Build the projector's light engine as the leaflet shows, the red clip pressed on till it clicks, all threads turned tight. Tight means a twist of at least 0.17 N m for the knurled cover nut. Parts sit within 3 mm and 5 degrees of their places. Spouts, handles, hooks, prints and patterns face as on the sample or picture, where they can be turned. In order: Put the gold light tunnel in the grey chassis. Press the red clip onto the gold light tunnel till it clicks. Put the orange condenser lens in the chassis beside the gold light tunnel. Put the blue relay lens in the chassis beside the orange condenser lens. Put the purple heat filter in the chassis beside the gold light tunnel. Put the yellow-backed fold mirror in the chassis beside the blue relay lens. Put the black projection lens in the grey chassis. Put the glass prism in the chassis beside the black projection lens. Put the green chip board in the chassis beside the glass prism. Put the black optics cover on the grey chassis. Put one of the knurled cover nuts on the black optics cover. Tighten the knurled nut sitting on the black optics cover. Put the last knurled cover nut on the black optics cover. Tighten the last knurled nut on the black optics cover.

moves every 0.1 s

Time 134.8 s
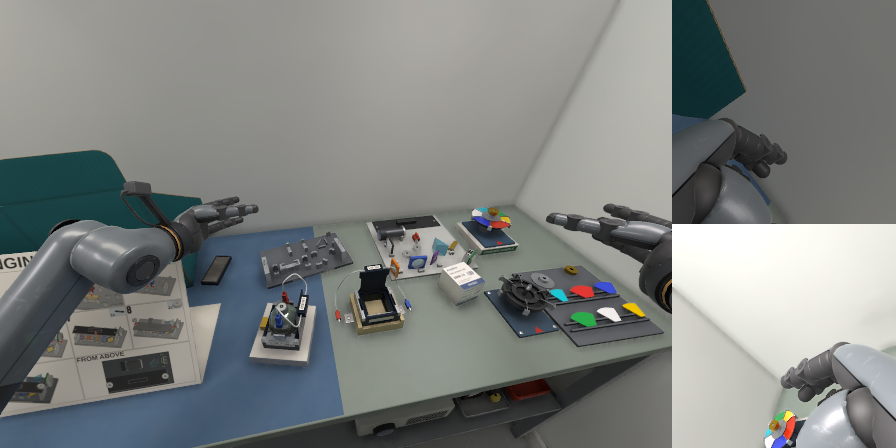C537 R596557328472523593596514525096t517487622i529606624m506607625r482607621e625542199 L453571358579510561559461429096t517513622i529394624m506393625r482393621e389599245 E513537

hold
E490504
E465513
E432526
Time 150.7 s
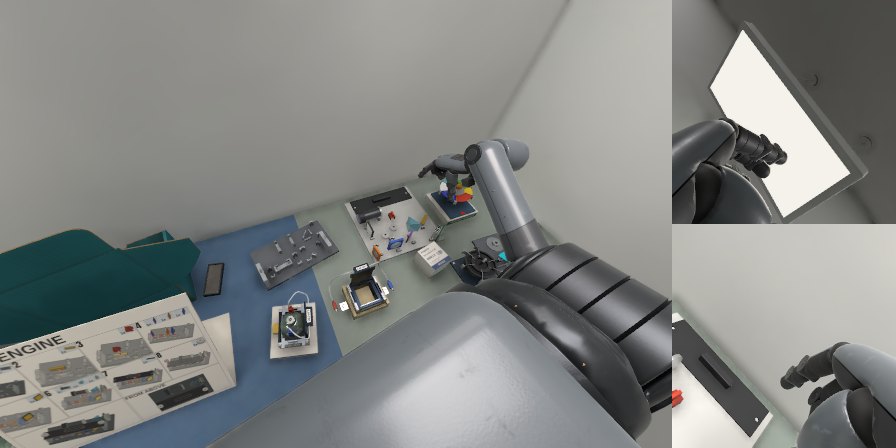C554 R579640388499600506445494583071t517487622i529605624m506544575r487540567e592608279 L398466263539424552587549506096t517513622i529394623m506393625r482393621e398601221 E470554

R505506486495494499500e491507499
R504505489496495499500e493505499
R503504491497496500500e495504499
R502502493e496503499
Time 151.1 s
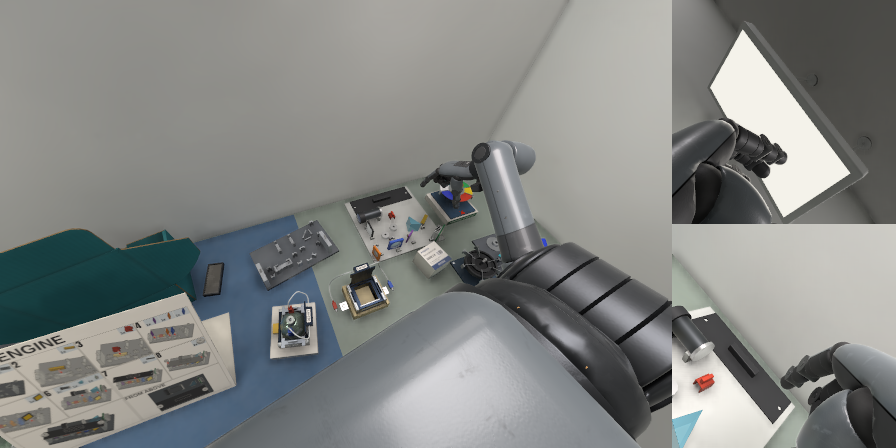C554 R581642382500600501439499579071t517487622i529605624m506544575r487540567e589610279 L398466263539424552587549506096t517513622i529394623m506393625r482393621e398601221 E470554

R501501497499499500500
hold
hold
R499506501t500502500i499496501
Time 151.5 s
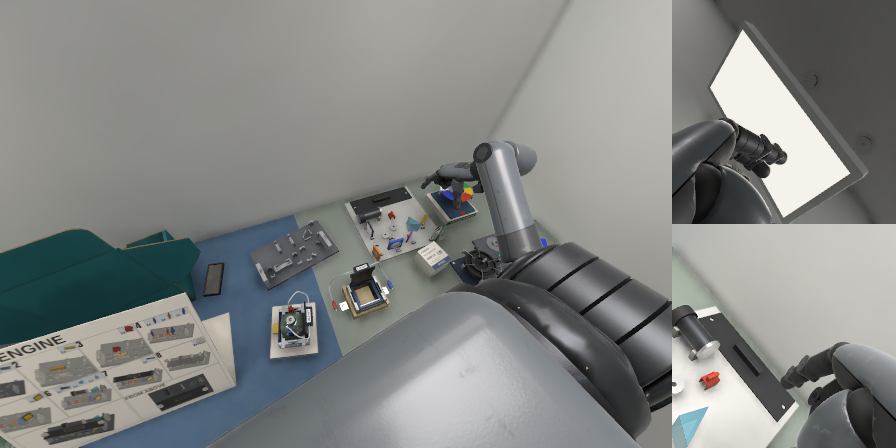C554 R581643382500600500438500578071t517487622i529605624m506544575r487540567e589610279 L398466263539424552587549506096t517513622i529394623m506393625r482393621e398601221 E470554

R499513502t500507502i499488502
R499520503t500512502i498484501
R498525504t500514501i499486500
R498531504i499489500
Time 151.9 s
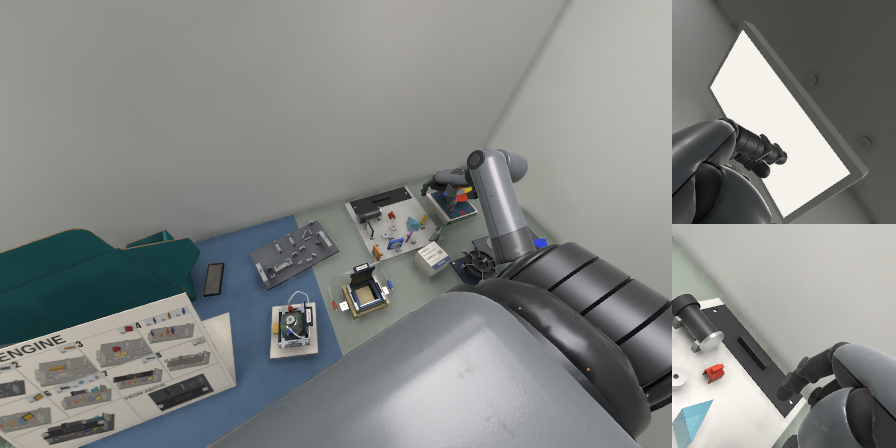C554 R581649383500600500438500578057t517495624i528591625m506544575r487540567e587611279 L398466263539424552587549506096t517513622i529394623m506393625r482393621e398601221 E470554

R498533505t500505499i499489500
R498531504t500504498i499487500
R498526504t500509500i499488500
R499519503t500512500i499488500
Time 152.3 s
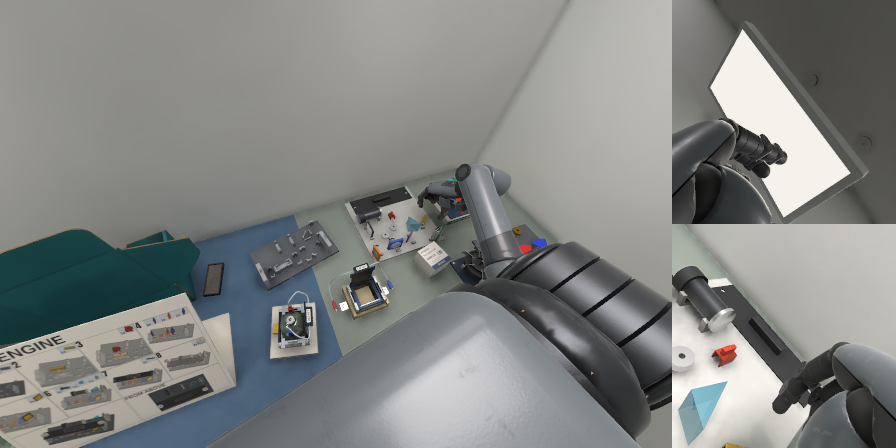C554 R580664385500600500438500578037t517506623i526575625m506544575r487540567e584613281 L398466263539424552587549506096t517513622i529394623m506393625r482393621e398601221 E470554

R499512501t500512500i500495500
R500505500t500509500i500495500
R500501500t500509500i500497500
Rt500509500
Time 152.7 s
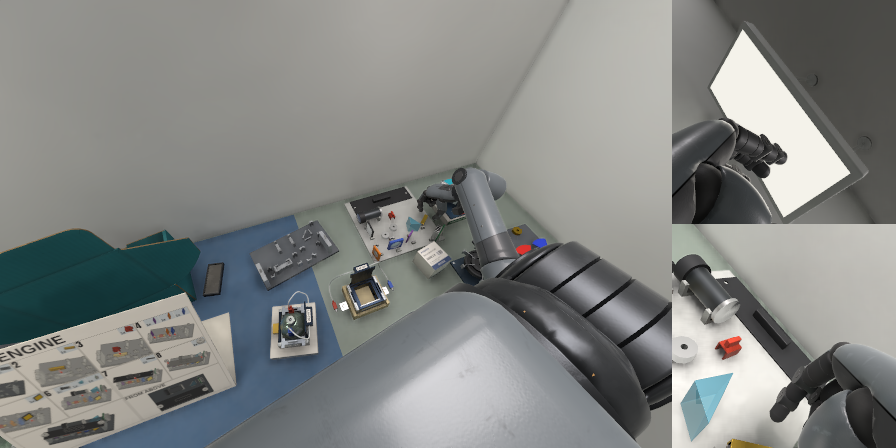C554 R580668385500600500438500578023t517517624i525569625m506544575r487540567e583613282 L398466263539424552587549506096t517513622i529394623m506393625r482393621e398601221 E470554

Rt500503500i500494499m500500499r500500499
Rt501515496i499483494m500500497r500500497
R500500500t500503500i500501500m500500499r500501500
R500502500t500509498i499495498m500500499r500500499
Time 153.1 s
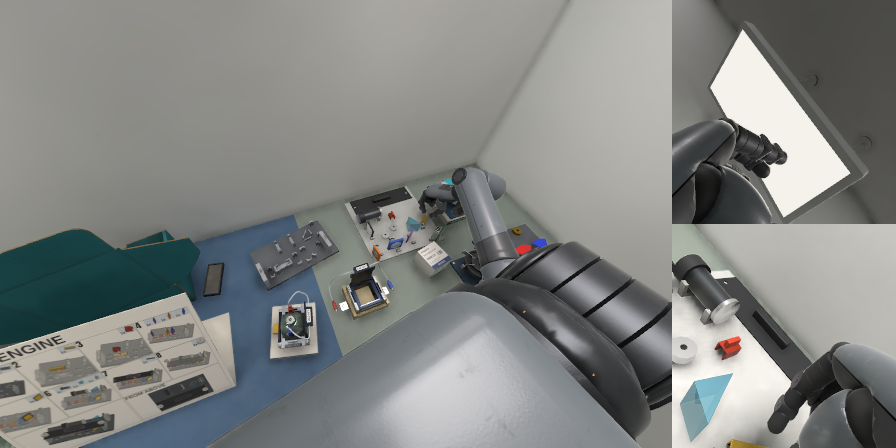C554 R580668385500600500438500578006t517528622i524557622m506544574r487540565e583613282 L398466263539424552587549506096t517513622i529394623m506393625r482393621e398601221 E470554

R501503499500499499500t499496502i501510503m500500502r500500501
R501503499r500500501
R501503499m500500501
R500504499
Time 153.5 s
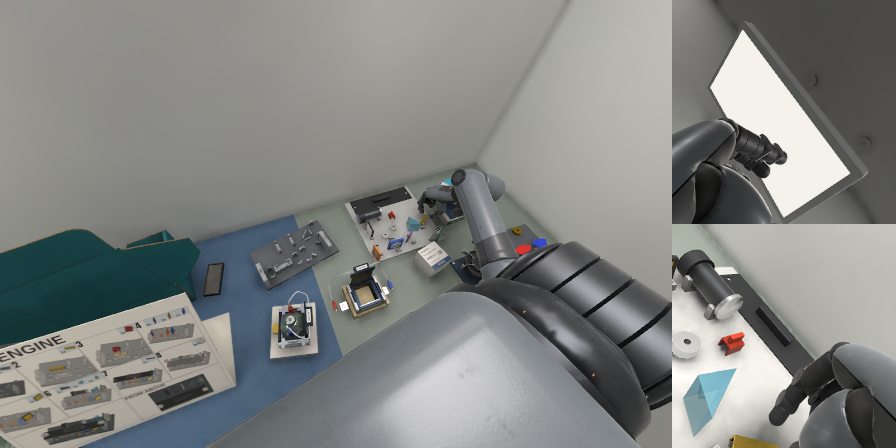C554 R580669385501600500437501578012t517527624i525566625m506544575r487540567e583613282 L398466263539424552587549506096t517513622i529394623m506393625r482393621e398601221 E470554

R500504499
R500504500
R500505500
R500506500
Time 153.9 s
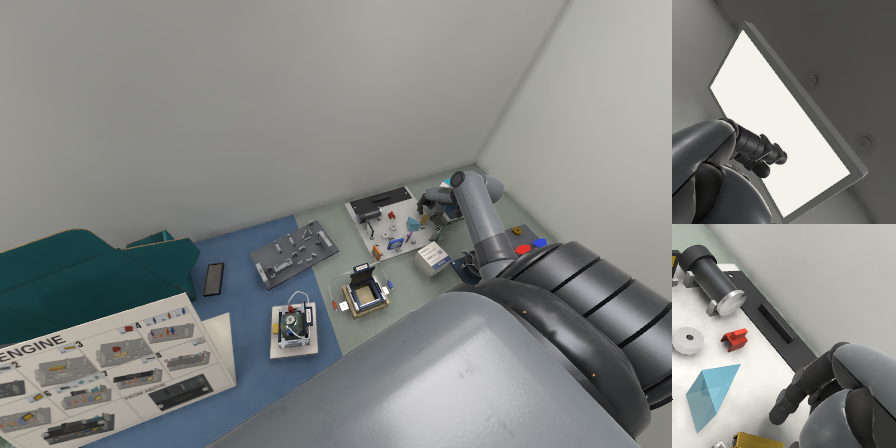C554 R580671385501600500437501578013t516526624i525566625m506544575r487540567e583613282 L398466263539424552587549506096t517513622i529394623m506393625r482393621e398601221 E470554

R500505500
R500505500
R500505500
R499505500
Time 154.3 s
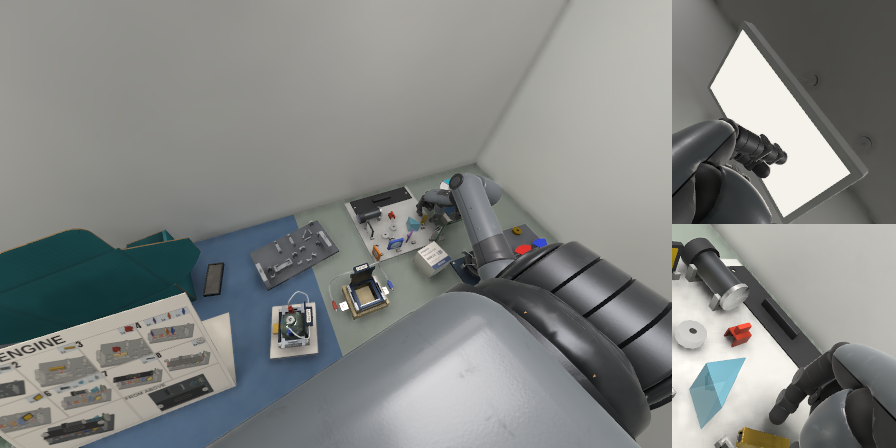C554 R580673385501600500437501578013t516526624i525566625m506544575r487540567e582613282 L398466263539424552587549506096t517513622i529394623m506393625r482393621e398601221 E470554

R499505500
R500505500
R500505499
R500506499
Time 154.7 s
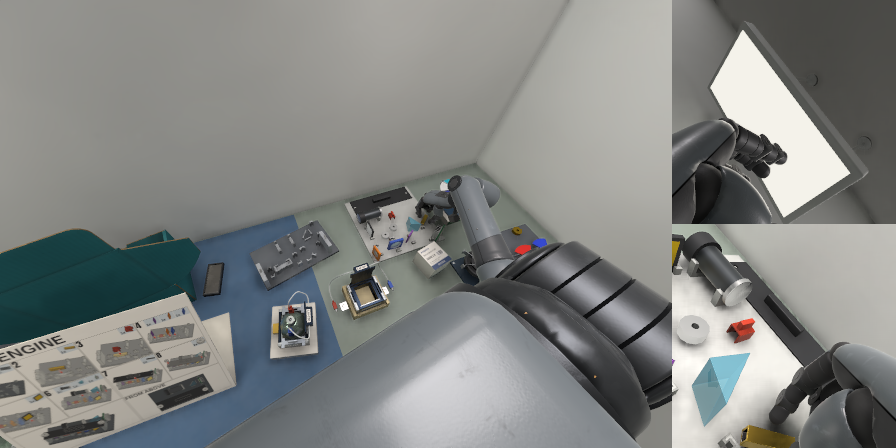C554 R580675385501600500437500578013t516526624i525566625m506544575r487540567e582614282 L398466263539424552587549506096t517513622i529394623m506393625r482393621e398601221 E470554

R501506500
R500505500
R500500500
Rt500501499
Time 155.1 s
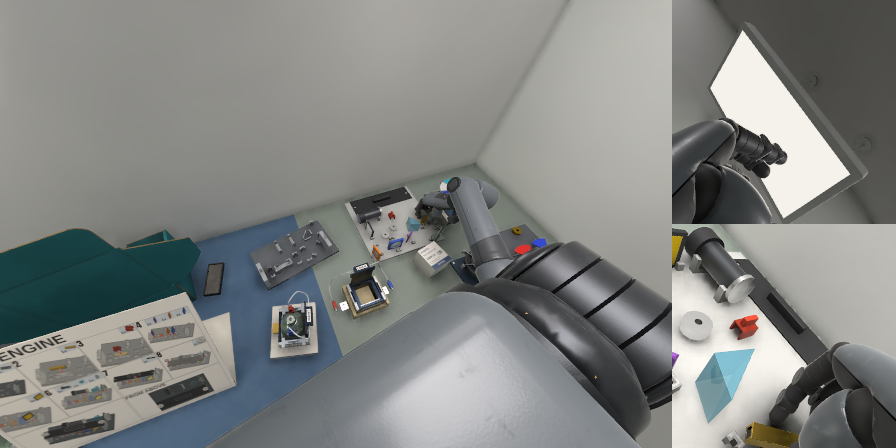C554 R580677385501600500437501578013t517526624i525566625m506544575r487540567e582614283 L398466263539424552587549506096t517513622i529394623m506393625r482393621e399601221 E470554

hold
hold
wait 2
R500499501i500498500
R500498501t500503500i500496500
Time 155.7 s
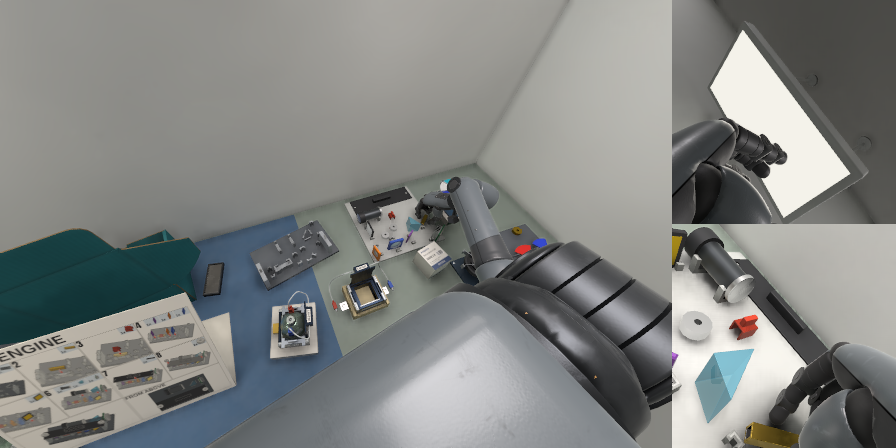C554 R580677385501600500437501578012t517527623i525566625m506544575r487540567e582614283 L398466263539424552587549506096t517513622i529394623m506393625r482393621e398601221 E470554

R500498501t500503501i500495500
Ri500495500
Rt500503500i500495500
Rt500505500i500495500
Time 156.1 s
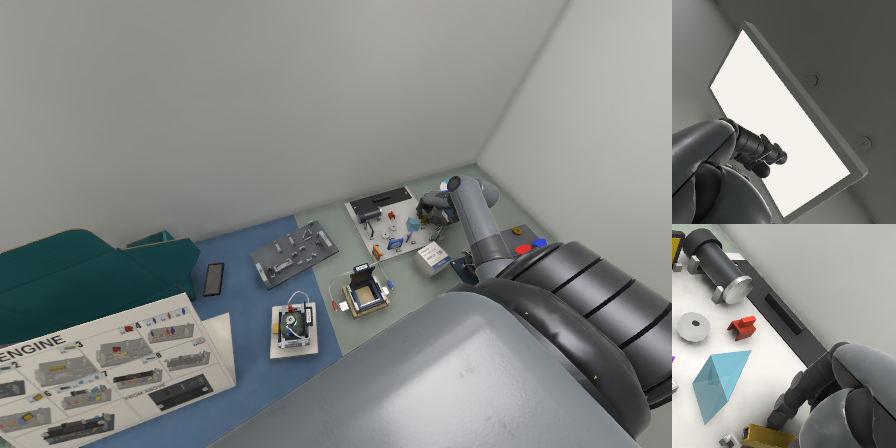C554 R580676385501600500437501578006t517530624i525560625m506544575r487540567e582614283 L398466263539424552587549506096t517513622i529394623m506393625r482393621e398601221 E470554

Rt500505500i500495500
Rt500504500i500495500
Rt500502499i500497499
Rt501507498i500493497m500500498r500500498
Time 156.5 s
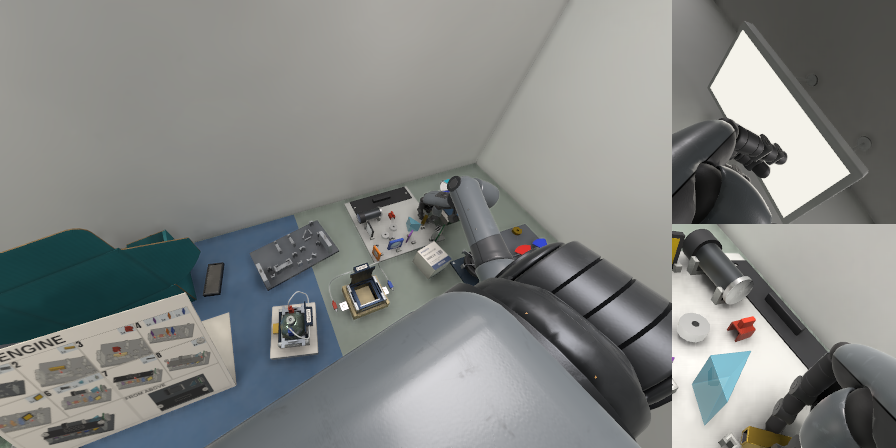C554 R580676385501600500437500578002t517532624i524557626m506544575r487540567e582614283 L398466263539424552587549506096t517513622i529394623m506393625r482393621e398601221 E470554

Rt501512496i499488495m500500497r500500497
Rt502513496i499488495m500500497
R500499500t502514496i499487495m500500497r500500497
R500491500t503513496m500500497r500500497
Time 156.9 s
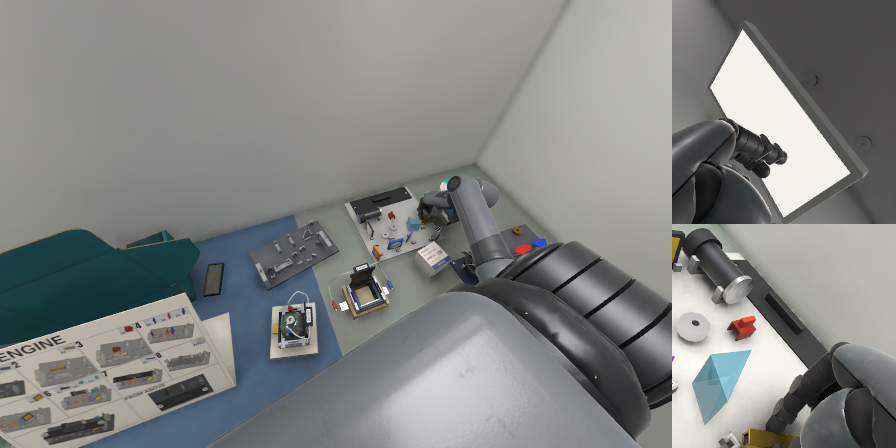C554 R580676385501600500437501578000t516534623i524556625m506544572r487540564e582614283 L398466263539424552587549506096t517513622i529394623m506393625r482393621e398601221 E470554

R501480500m500500497
R500470499500498499500m500500497r500500497
R498464499501496498500
R492467497503491496500m500500497r500500497
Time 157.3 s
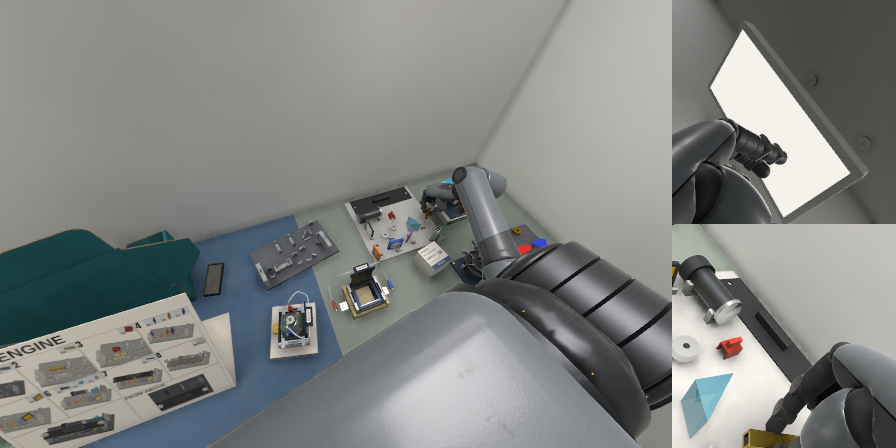C554 R580664385502600501435501576000t515534623i524556625m506544568r487541560e585612281 L398466263539424552587549506096t517513622i529394623m506393625r482393621e398601221 E470554

R486474494504486494500
R480481491504484494500
R475487489505483494500m500501498r500501498
R473493488506483494500
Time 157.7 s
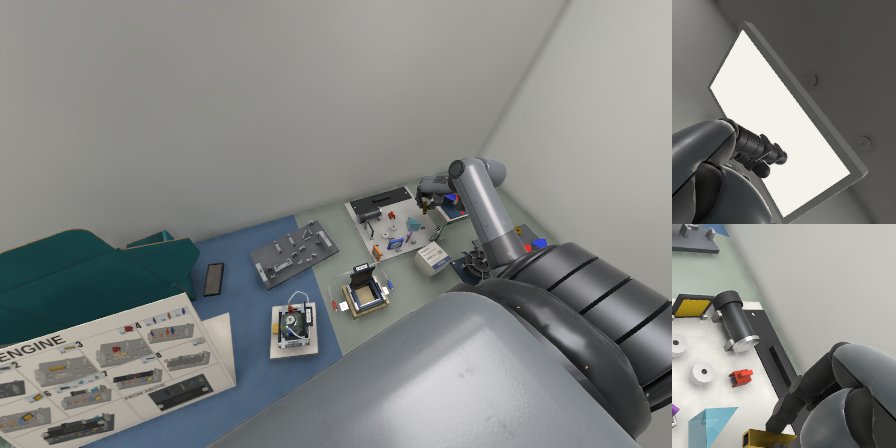C554 R572655382510599509420503560000t515534623i524556625m506544566r487541558e588611278 L398466263539424552587549506096t517513622i529394623m506393625r482393621e398601221 E470554

R472498488506483495500
R471500488505482496500t504512497m500500499r500502499
R471500487505482496500
R472500487506482496500
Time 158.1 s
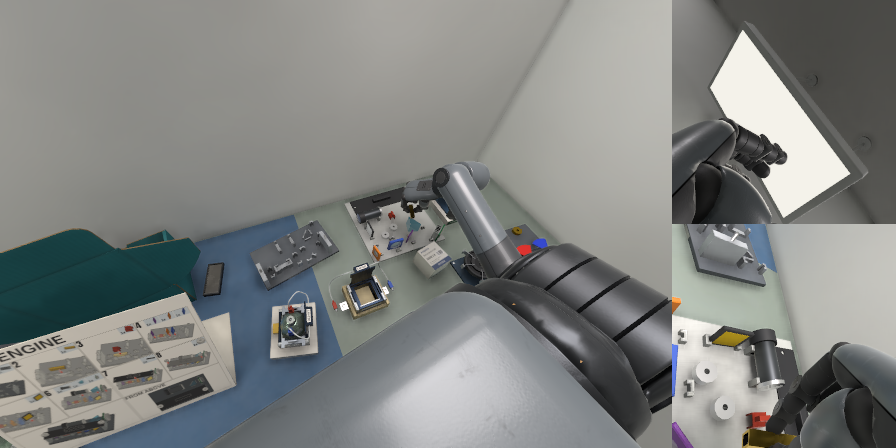C554 R559654377513597521407505537000t516534623i524556625m506545564r486543556e589611274 L398466263539424552587549506096t517513622i529394623m506393625r482393621e398601221 E470554

R472501487506482497500e499502493
R471500487506482498500
R471500487505482499500
R471500487505482499500
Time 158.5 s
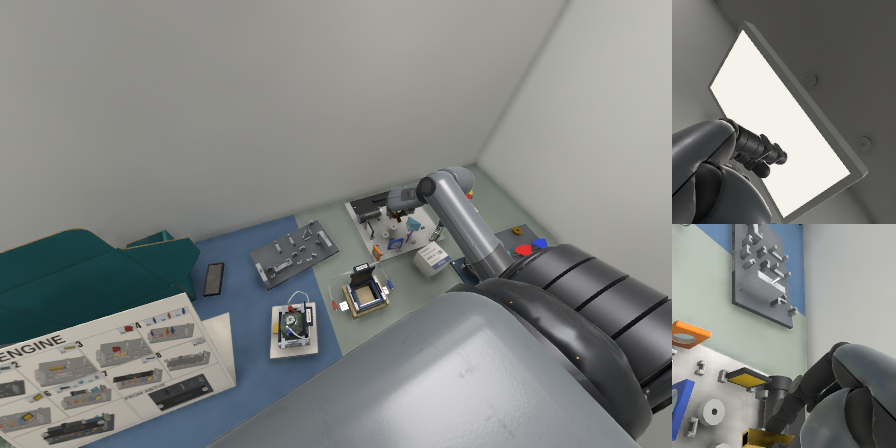C554 R548654372511594532401506514000t516534623i524556625m506545564r486543556e589611271 L398466263539424552587549506096t517513622i529394623m506393625r482393621e398601221 E470554

R471501487504482499500
R471501487503482500500
R471500488503481500500
R471500488503481500500
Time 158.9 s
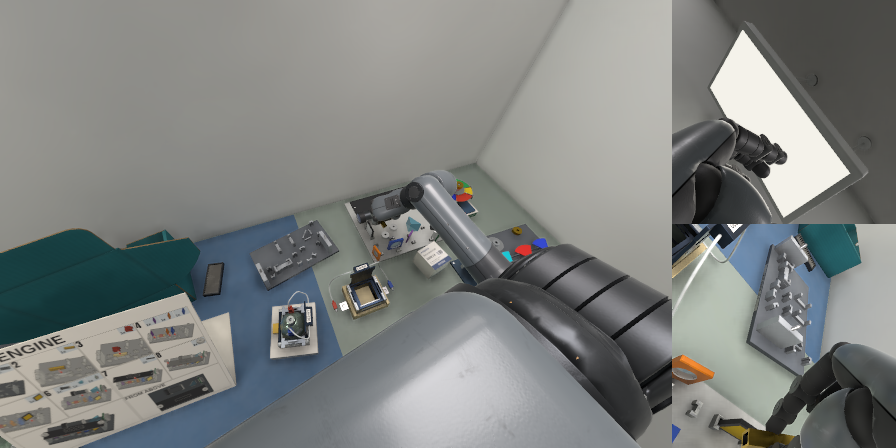C554 R534655366500592540402507484000t516534623i524556625m506545564r486543556e590611273 L398466263539424552587549506096t517513622i529394623m506393625r482393621e398601221 E470554

R471500487502481500500
R470499487501481501500e495501512
R470499488500481501500
R470500488499481500500
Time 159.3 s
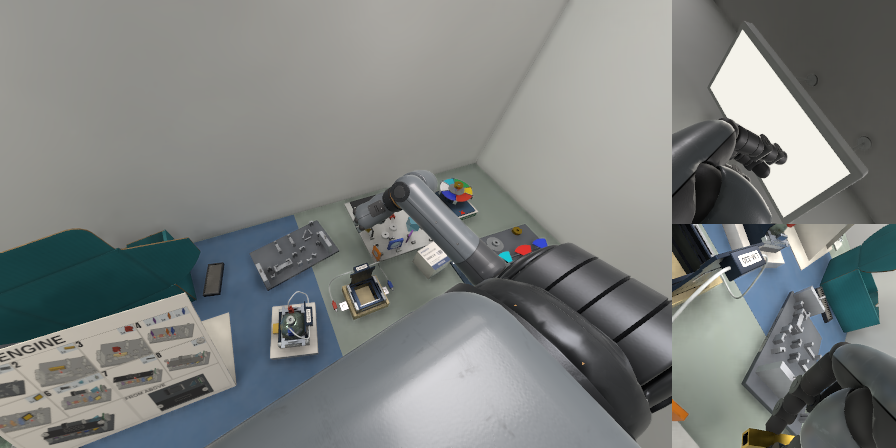C554 R522654361489591541409508460000t516534623i524556625m506545564r486543556e589611278 L398466263539424552587549506096t517513622i529394623m506393625r482393621e398601221 E470554

R470500488498481499500
R470500489498482499500t505513496
R471500489497482499500
R471499489497481498500
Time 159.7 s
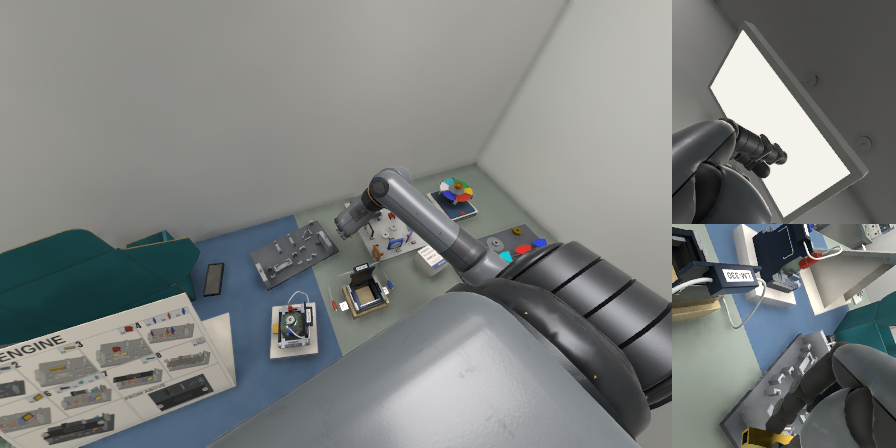C554 R507655355479592533426507433000t517534624i524556625m506545564r486543556e585610288 L398466263539424552587549506096t517513622i529394623m506393625r482393621e398601221 E470554

R470499489497481498500
R470499489496482497500
R471499490495483496500
R470499490496483495500
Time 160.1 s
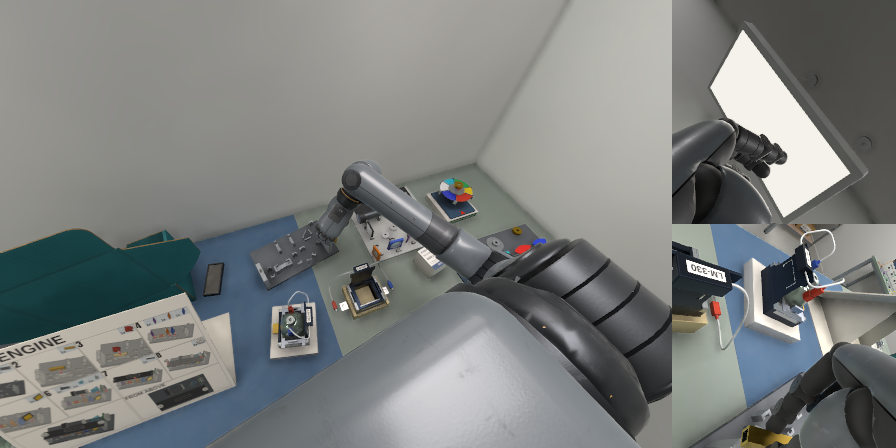C554 R495654350475594523445506417000t517534624i524556625m506545564r486543556e576609300 L398466263539424552587549506096t517513622i529394623m506393625r482393621e398601221 E470554

R470499490496482495500e469499524
R471499490496482494500
R471499489496483494500
R471499489497483493500
